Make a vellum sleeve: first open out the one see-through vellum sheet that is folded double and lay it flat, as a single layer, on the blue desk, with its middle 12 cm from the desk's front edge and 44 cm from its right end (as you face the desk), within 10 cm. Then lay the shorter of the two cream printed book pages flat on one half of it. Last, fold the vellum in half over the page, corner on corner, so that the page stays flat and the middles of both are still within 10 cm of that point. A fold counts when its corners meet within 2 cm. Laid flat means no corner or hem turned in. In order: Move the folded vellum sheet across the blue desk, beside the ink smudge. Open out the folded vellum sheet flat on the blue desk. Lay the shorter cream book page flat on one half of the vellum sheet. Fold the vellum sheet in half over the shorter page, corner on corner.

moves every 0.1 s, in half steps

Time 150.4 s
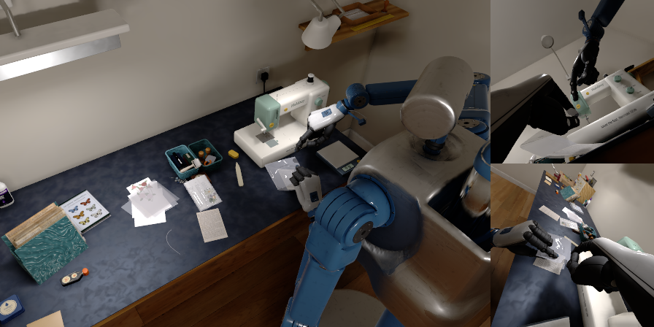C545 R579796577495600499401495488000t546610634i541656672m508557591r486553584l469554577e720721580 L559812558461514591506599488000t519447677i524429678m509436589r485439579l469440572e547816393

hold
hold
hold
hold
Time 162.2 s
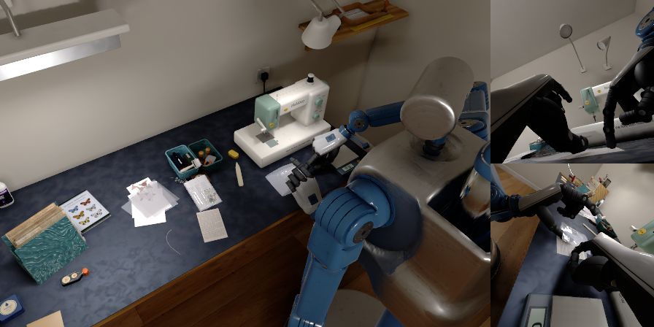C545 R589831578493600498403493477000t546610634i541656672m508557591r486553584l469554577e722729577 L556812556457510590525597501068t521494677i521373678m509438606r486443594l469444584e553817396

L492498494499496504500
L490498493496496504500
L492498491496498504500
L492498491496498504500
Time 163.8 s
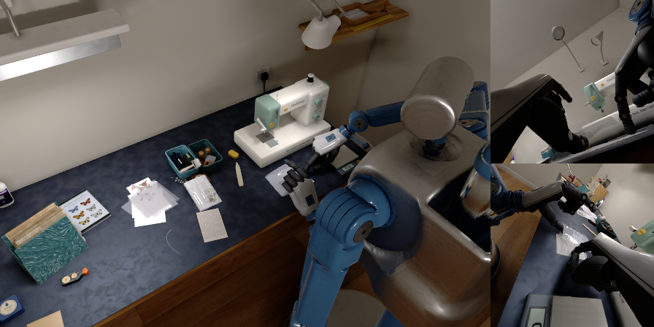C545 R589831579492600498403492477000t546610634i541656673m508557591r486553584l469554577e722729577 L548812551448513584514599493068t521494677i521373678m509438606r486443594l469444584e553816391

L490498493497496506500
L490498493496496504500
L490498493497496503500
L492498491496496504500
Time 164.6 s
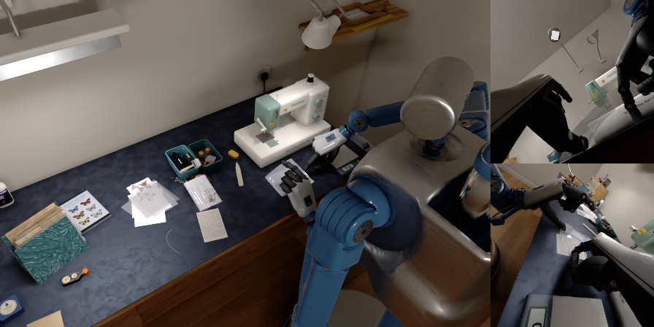C545 R589831579493600498403492477000t546610634i541656672m508557591r486553584l469554577e722729577 L545812549443513581508599489068t521494677i521373678m509438606r486443594l469444584e553816388

Ri500498500 L497498497499498501500
hold
hold
Ri500498501
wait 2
L500500497
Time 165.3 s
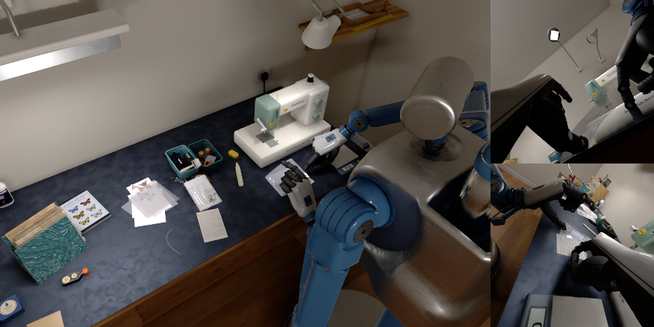C545 R589831579493600498403493476000t546610634i541656672m508557591r486553584l469554577e722729577 L545812549443514581508599489068t521494677i521373678m509438606r486443594l469444584e553816388

L500502497
hold
Ri500498501 L499502499
L499502499
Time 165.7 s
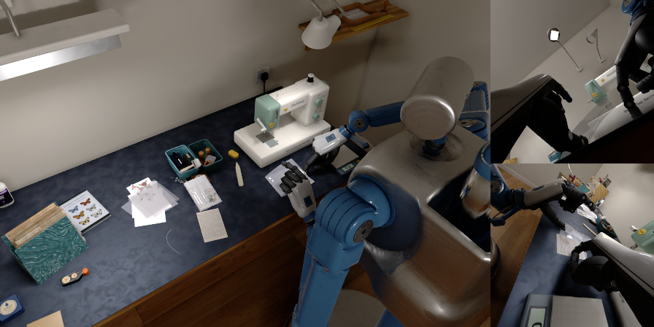C545 R589831579493600498403493476000t546610634i541656672m508557591r486553584l469554577e722729577 L545813549443514581508599489067t521493677i521373678m509438606r486443594l469444584e553816388

L499504499
Ri500498501 L500504497
hold
Lt500504500
L499500499t500505499
hold
Lt500506499
hold
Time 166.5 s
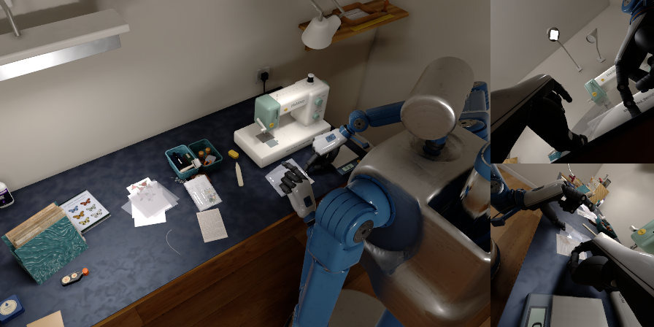C545 R589831579493600498403492476000t546610634i541656672m508557591r486553584l469554577e722729577 L545813549443514581508599488064t521491677i521373678m509438606r486443594l469444584e553816388

Lt500507499
Lt500507499
R500498497 Lt500508499
hold
Lt500509499
R499498499501502499500
R500498497501504499500 L500502497t500509499
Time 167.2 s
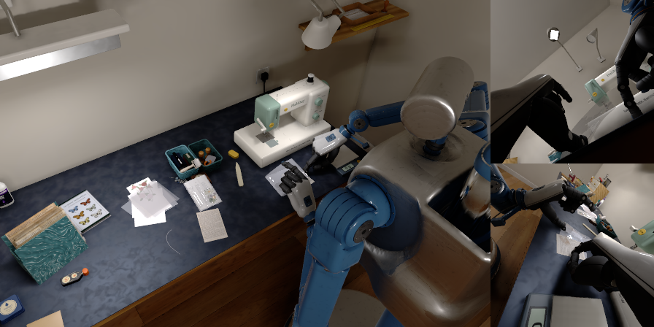C545 R589830578493600498403493477000t546610634i541655673m508557591r486553584l469554577e722729577 L544813549443514581508599489066t521492677i521373678m509438606r486443594l469444584e553816388

R500498497501506499500 Lt500509499
R500498497501506499500 L500502497t500509499
Ri499499500 Lt500509499
R499498496500504500500 L500502497t500509499
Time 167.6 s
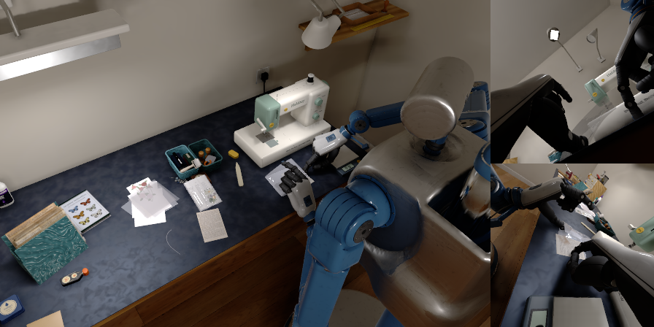C545 R589830578493600499402493480000t546610634i541655673m508557591r486553584l469554577e722729577 L544812549443514581508599489067t521494677i521373678m509438606r486443594l469444584e553816388

R499498496500506500500
R500498494501506499500 L501502496
R500498497501506499500i500501500 L501500496
R500498497
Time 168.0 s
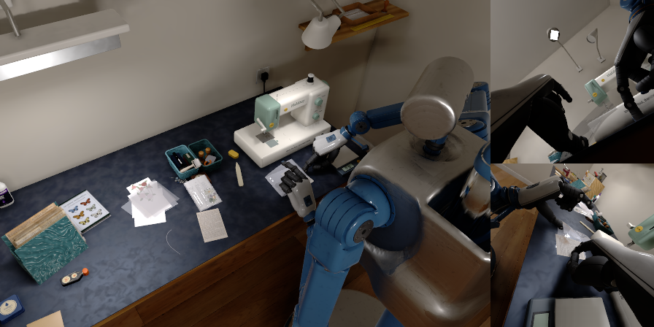C545 R589830578493600499402493484000t546610634i541655672m508557591r486553584l469554577e723729577 L544812549443514581508599489069t521495677i521373678m509438606r486443594l469444584e553816388

R500498497500504500500 L500502497
R499498496500506500500
R499498496500506500500 Lt501506499
R499498496501506499500 Lt501505499
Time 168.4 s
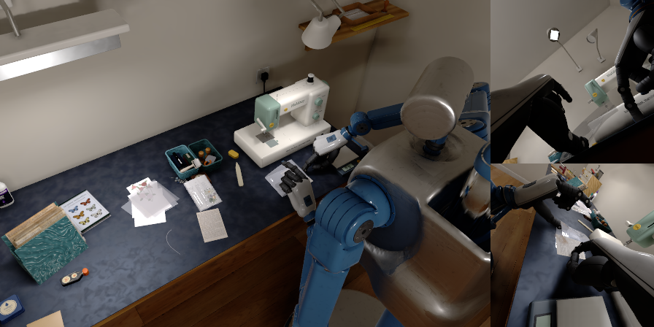C545 R589830578493600499401493488000t546610634i541656672m508557591r486553584l469554577e724729576 L545812549443514581508599489069t521496676i521373678m509438606r486443594l469444584e553816388

hold
R499498496500504500500
R499500496500504500500 L500502497t500505500
R499500496500506500500
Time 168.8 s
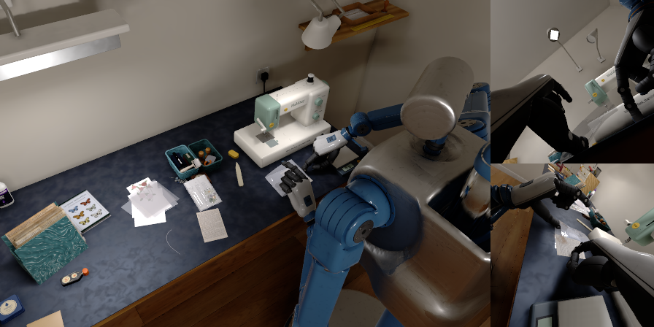C545 R589830577493600499401493491000t546610634i541656672m508557591r486553584l469554577e724729576 L544812549443514581508599488069t521496676i521373678m509438606r486443594l469444584e553816388

R496498493
R493498493 Lt501503499
R490498490501502499500 Lt501502499
R489500491
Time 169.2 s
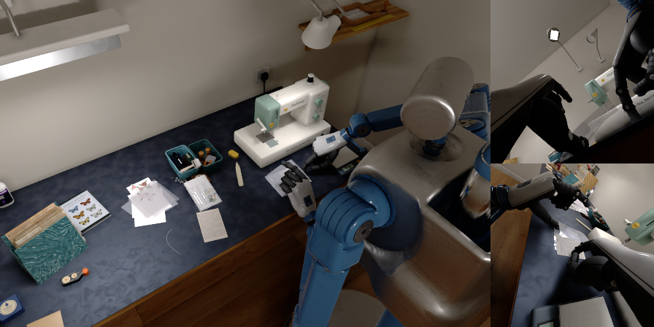C545 R588830576493600499400493493000t546610634i541656672m508557591r486553584l469554577e723730576 L545812549443514581508599489069t521495676i521373678m509438606r486443594l469444584e553816388

R493500493 L500502497t500503500
hold
Ri501500500 Lt500503500
hold
L499502499t501502499
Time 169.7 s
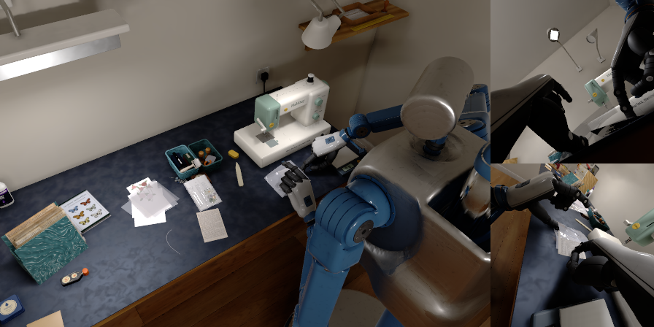C545 R587831576493600500400493493000t546610634i541656672m508557591r486553584l469554577e723731576 L545812549443514581508599488068t521495677i521373678m509438606r486443594l469444584e553816388

hold
R501498499
R506498497 L500502497
R510498499
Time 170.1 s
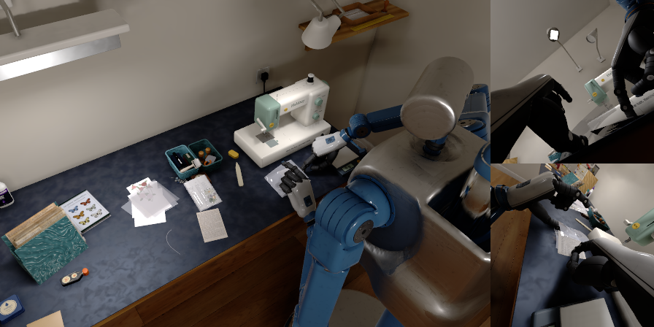C545 R588831576493600500400493493000t546610634i541657672m508557591r486553584l469554577e723731576 L545813549443514581508599488066t522493676i521373678m509438606r486443594l469444584e553816388

R510494499
R508488500 Lt500505500
R508486503
R513488507 Lt500505500
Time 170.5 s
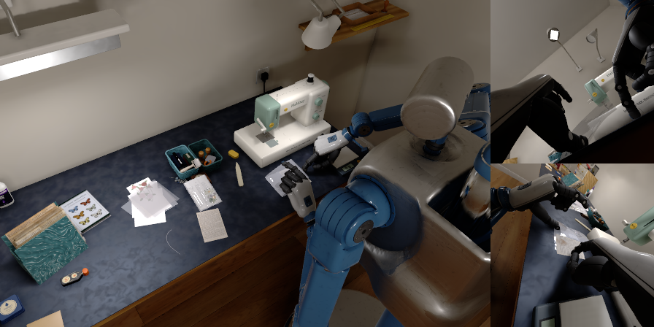C545 R590829576493600500400493493000t546610634i541656672m508557591r486553584l469554577e725729575 L545813549443514581508599488067t521494677i521373678m509438606r486443594l469444584e553816388

R518496510 Lt500505500
R520500512
R513500507
Lt500504499
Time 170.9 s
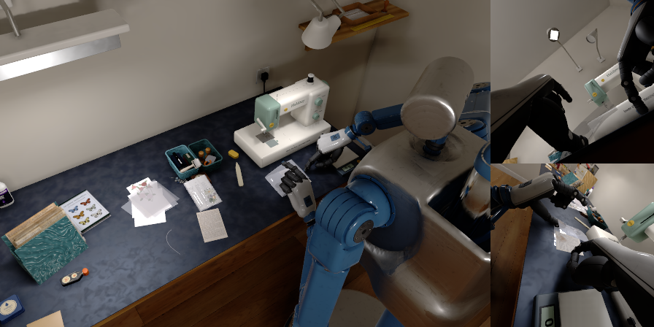C545 R593829579494600500400494493000t546610634i541656672m508557591r486553584l469554577e728728574 L545813549443514581508599488068t521495677i521373678m509438606r486443594l469444584e553816388

hold
L499502499
hold
R497500497
R493502498
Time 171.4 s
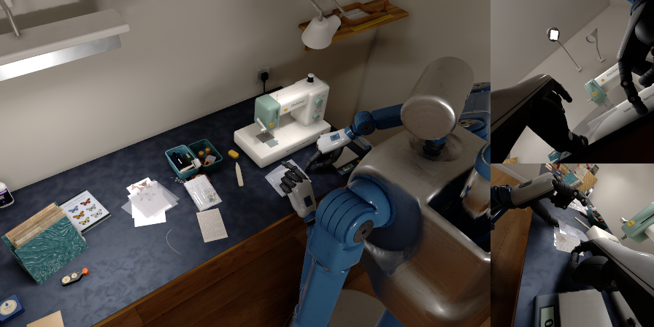C545 R593829579494600500400494493000t546610634i541656672m508557591r486553584l469554577e727728574 L545813549443514581508599488067t521494677i521373678m509438606r486443594l469444584e553816388

R492504500
R490506501
R492504500
Lt500506500
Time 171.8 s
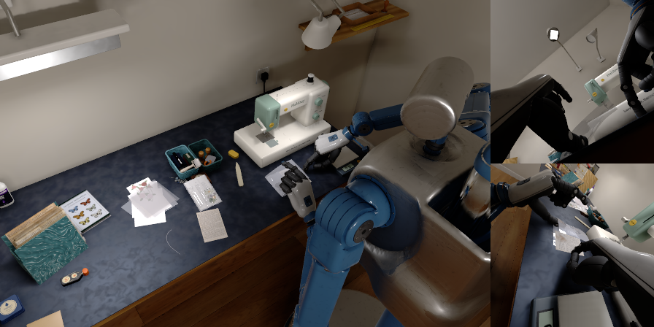C545 R591830579494600500400494493000t546610634i541656672m508557591r486553584l469554577e726729575 L545813549443514581508599488067t521494677i521373678m509438606r486443594l469444584e554816388

R499498499
Lt500506499
hold
Lt501505499
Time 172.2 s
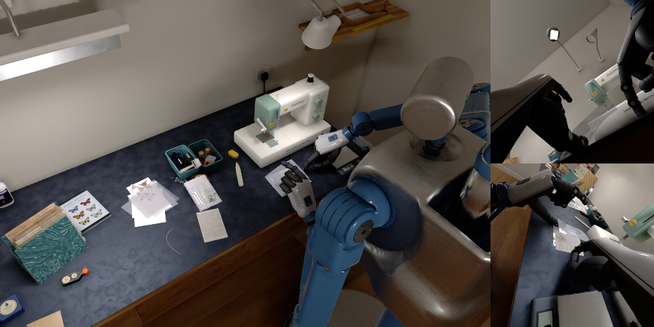C545 R591830579494600500400494493000t546610634i541656672m508557591r486553584l469554577e726729575 L545813549443514581508599488067t521494677i521373678m509438606r486443594l469444584e553816388

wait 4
R497500497
R496500496
R493500493i499500500
R493498493
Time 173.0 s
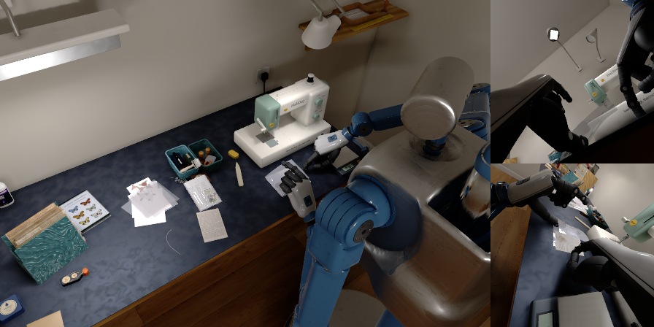C545 R591831579494600500400494493000t546610634i541656672m508557591r486553584l469554577e725729575 L545813549443514581508599488067t521494677i521373678m509438606r486443594l469444584e553816388

R492498491
R490498493
R490500493
R492498494
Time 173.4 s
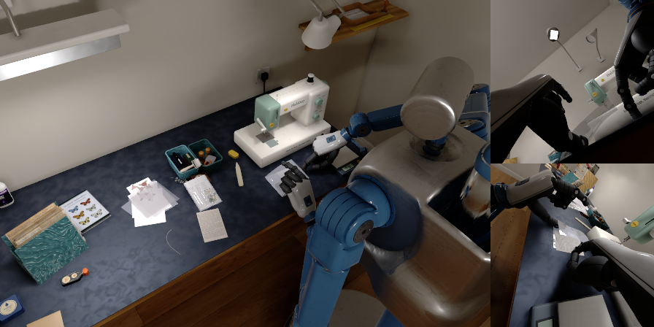C545 R589831578493600500400493493000t546610634i540656672m508557591r486553584l469554577e724730576 L545813549443514581508599488067t521494677i521373678m509438606r486443594l469444584e553816388

R493498493i501500500
R493498493 L500500497
R493500493
R493500493 L500502497
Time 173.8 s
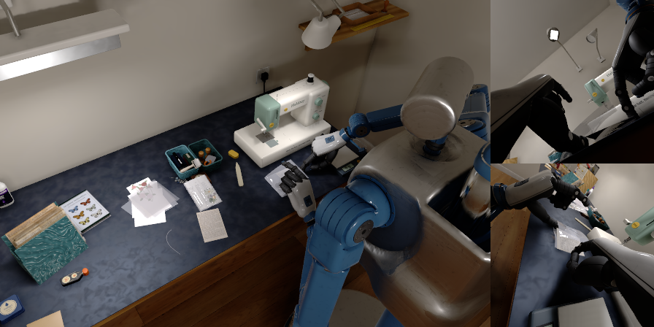C545 R587831577493600500400493493000t546610634i541656672m508557591r486553584l469554577e723731576 L545813549443514581508599488068t521495677i521373678m509438606r486443594l469444584e553816388

R493498493 Lt500505499
hold
Lt500505499
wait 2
Ri500501499
